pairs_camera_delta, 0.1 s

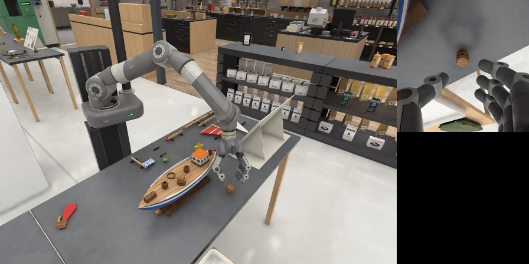R 142 192 980, 9 97 22, 98 -12 14, 48, tips 0 -36 176, 30 35 178, 0 35 178, -30 34 178. Base. Camera 776, 1 -85 -53

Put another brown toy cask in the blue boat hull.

position x=+1 y=+7 z=+6 rotation rx=+0.0 ry=+0.0 rz=-0.1 grip=+1 thumb thumb_x=+0 thumb_y=+0 thumb_z=+0 index index_x=+0 index_y=+0 index_z=+0 middle middle_x=+0 middle_y=+0 middle_z=+0 ring ring_x=+0 ring_y=+0 ring_z=+0 | base forward=+0 left=+0 turn_left=+0.0
